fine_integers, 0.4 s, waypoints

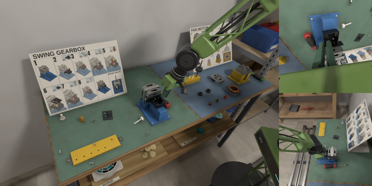R 734 -81 115, 26 2 -97, 64 74 18, 8. Base. Camera 794 536 680, 7 -74 -67, -98 -16 8
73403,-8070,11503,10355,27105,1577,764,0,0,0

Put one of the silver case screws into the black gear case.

72217,-9230,7824,12424,26055,1231,11,-5,5,0
